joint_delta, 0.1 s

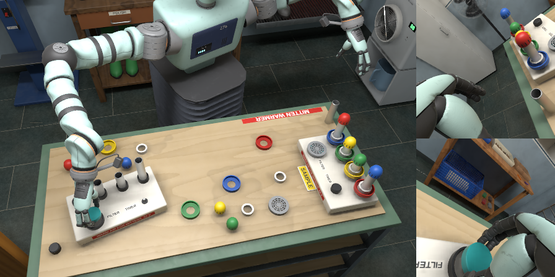R joints 107 108 -108 88 94 -61 70, 502 -624 951, 0 0 -100, 72 -69 0, 38, tips 13 13 105, 20 62 105, 6 64 105. L joints 103 91 -65 118 -123 92 -153, 514 269 1073, 0 0 -100, -100 0 0, 81, tips 13 10 103, 18 -89 104, 3 -90 105. Torso joints 173. Base. Camera 1020 -585 1806, -52 33 -79, 53 85 0

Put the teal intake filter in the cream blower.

R488500495492491518505485t501511499i499494499m500496499 B500500500
